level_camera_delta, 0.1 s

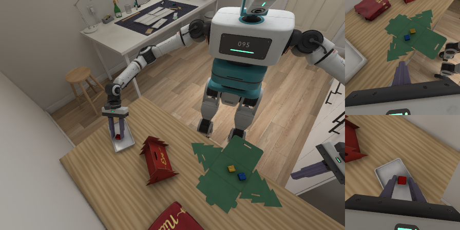R -372 749 470, -10 85 -53, -98 0 19, 44. L 420 672 202, -53 85 -3, -6 -1 100, 0. Base. Camera 775, -7 78 62, 100 9 0

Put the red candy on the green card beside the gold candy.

R500503499 L500500500 B500500500
